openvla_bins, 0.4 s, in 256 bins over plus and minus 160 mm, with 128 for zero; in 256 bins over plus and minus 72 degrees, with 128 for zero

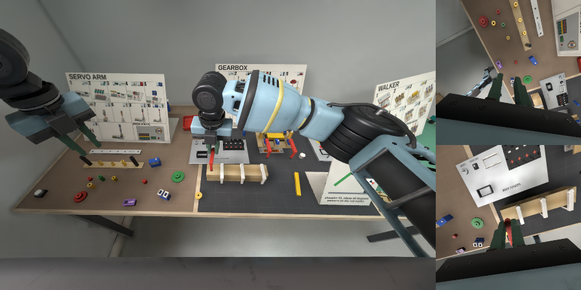R -16 16 487, 0 65 76, 99 8 -7, 13. L -328 4 368, 1 65 76, 60 -61 52, 24. Base. Head 0 49. Camera 1306, 0 -66 -76

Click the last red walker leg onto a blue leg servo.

162 102 133 128 162 167 14 128 128 128 128 128 128 56 128 128 128 128 128
